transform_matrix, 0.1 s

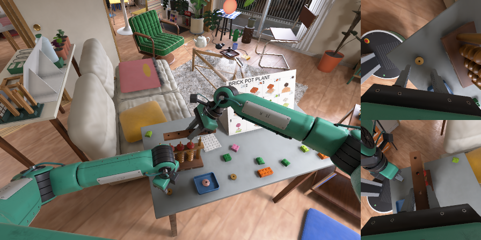R 576 26 994, -19 55 -81, 95 31 -1, 27. L 423 93 842, 2 -3 -100, 93 -38 3, 49. Base. Head 7 47. Camera 135 10 1550, 67 8 -74, 12 -99 0
right matrix: -0.251 0.950 -0.185 0.576 0.775 0.312 0.549 0.026 0.580 -0.006 -0.815 0.994; gripper: 0.027
left matrix: 0.376 0.926 0.021 0.423 0.926 -0.376 -0.031 0.093 -0.021 0.031 -0.999 0.842; gripper: 0.049
base: 0.000 0.000 0.000
head: 0.122 0.822

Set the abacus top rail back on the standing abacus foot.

right matrix: -0.251 0.950 -0.183 0.572 0.775 0.311 0.550 0.059 0.580 -0.004 -0.815 0.978; gripper: 0.000
left matrix: 0.235 0.972 0.002 0.420 0.972 -0.235 -0.006 0.094 -0.005 0.003 -1.000 0.817
head: 0.119 0.823
